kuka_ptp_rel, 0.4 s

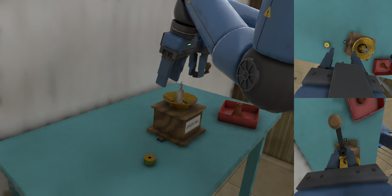R joints -14 20 87 0 -107 -91, 544 -104 188, 1 0 -100, -97 -26 -1, 24. L joints -23 3 114 -9 -105 39, 462 93 213, 24 7 -97, 33 -94 2, 56. Torso joints 816. Base. Camera -11 501 391, 76 -55 -36, -57 -82 5

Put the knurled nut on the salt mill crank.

R: PTP_REL {A1 -9.14, A2 0.69, A3 2.18, A4 0.01, A5 -3.06, A6 9.93}
R: GRIP(0.0)
L: PTP_REL {A1 6.37, A2 -4.08, A3 -3.12, A4 2.58, A5 1.96, A6 10.52}
